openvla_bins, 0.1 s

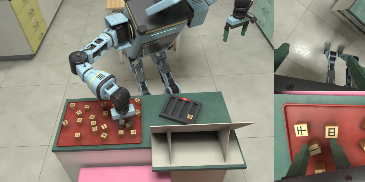R -59 172 1226, 7 70 71, -97 23 -12, 40. L 541 -304 1339, 8 70 70, -91 33 -23, 110. Base. Camera 1056, -8 -70 -71

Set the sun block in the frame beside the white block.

123 131 129 129 134 136 93 128 128 128 128 128 128 255 128 128 128
